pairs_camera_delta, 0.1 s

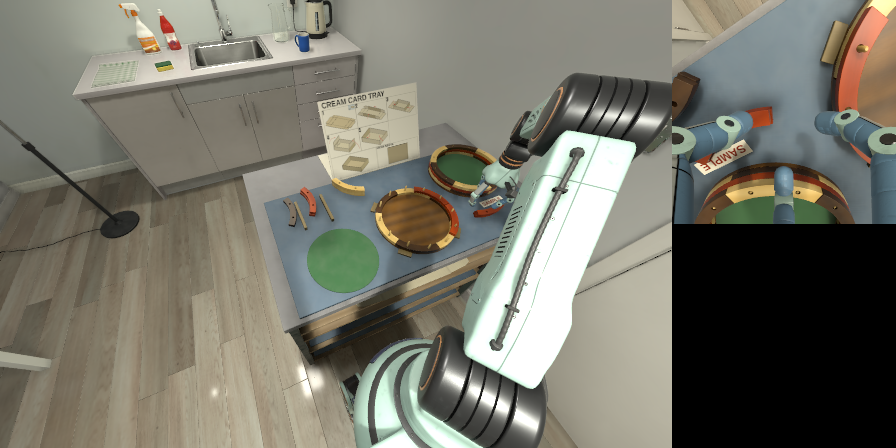R 485 -80 797, -1 61 79, -80 -48 36, 59, tips 0 -38 147, 32 19 146, -33 19 147. Base. Head -22 53. Camera 696, 0 -60 -80

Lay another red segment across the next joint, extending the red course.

position x=+53 y=-8 z=+20 rotation rx=+0.0 ry=+10.8 rz=+14.4 grip=+1 thumb thumb_x=+0 thumb_y=+0 thumb_z=+0 index index_x=+0 index_y=+0 index_z=+0 middle middle_x=+0 middle_y=+0 middle_z=+0
